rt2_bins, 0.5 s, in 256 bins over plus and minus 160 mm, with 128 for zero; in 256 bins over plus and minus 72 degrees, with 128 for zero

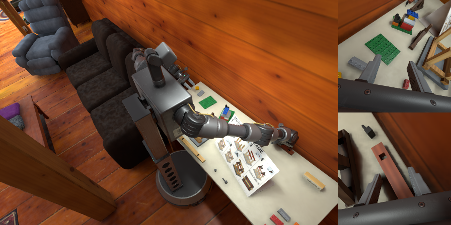R 617 -358 779, 16 56 -81, 97 -26 0, 53. L 406 313 920, 28 -77 -58, -87 -46 19, 54. Base. Camera -173 -739 2105, 19 61 -77, 85 -50 -19

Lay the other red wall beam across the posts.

0 128 128 128 128 128 128 255 128 128 128 128 128 128 131 128 128 128
